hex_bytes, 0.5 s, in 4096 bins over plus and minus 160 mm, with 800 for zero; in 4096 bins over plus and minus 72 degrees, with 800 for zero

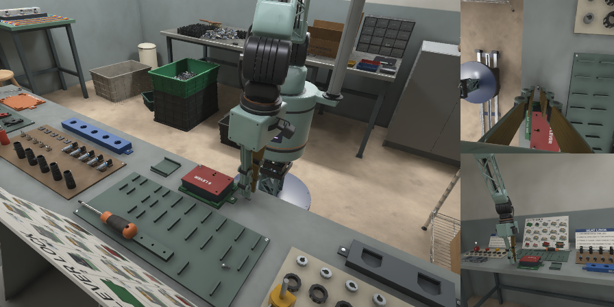R 71 492 576, -2 100 5, -58 2 -81, 17. Base. Camera 1386, 3 56 83, 100 -5 0

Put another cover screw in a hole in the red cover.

89E7FB7948544227E9E78800800800
